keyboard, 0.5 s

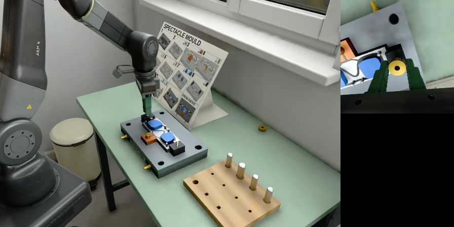R -80 530 822, 0 100 0, -29 0 96, 28. Camera 611, 0 56 83, 100 0 0

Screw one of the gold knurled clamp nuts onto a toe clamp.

> d1 f8 w1 x28
